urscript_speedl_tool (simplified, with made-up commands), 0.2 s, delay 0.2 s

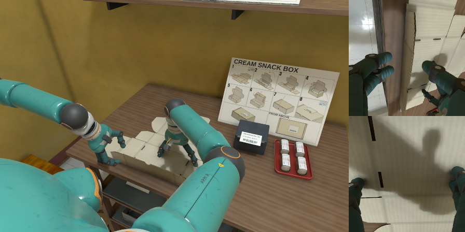R -14 660 617, 0 100 0, -90 0 43, 126, tips 0 -75 145, 12 74 147, -12 74 147. L -221 572 565, 28 91 29, 38 -39 84, 43, tips 0 32 145, 12 -30 147, -12 -27 146. Base. Camera 676, -2 59 80, 100 4 0

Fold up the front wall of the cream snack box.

right: speedl(in_tool([0.000, 0.000, 0.000, 0.00, 0.00, 0.00]), a=5)
right: rq_move(18)
right: set_thumb([0.000, 0.000, 0.000])
right: set_index([0.000, 0.000, 0.000])
right: set_middle([0.000, 0.000, 0.000])
left: speedl(in_tool([0.070, -0.055, -0.017, 0.12, -0.32, 0.00]), a=5)
left: rq_move(163)
left: set_thumb([0.000, 0.000, 0.000])
left: set_index([0.000, 0.000, 0.000])
left: set_middle([0.000, 0.000, 0.000])
set_base([0.000, 0.000, 0.00])
